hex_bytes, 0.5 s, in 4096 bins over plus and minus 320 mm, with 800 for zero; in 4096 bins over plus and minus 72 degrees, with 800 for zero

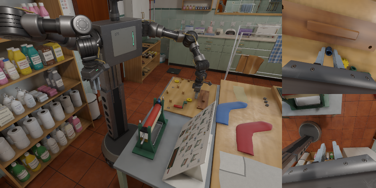R -229 384 630, 0 100 0, -25 0 -97, 24. L 460 744 1075, 0 100 0, -44 0 -90, 26. Base. Camera 1614, -1 55 83, 100 3 0

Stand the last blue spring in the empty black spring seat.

800800800800800800C858018197358007FD801D8E800800800
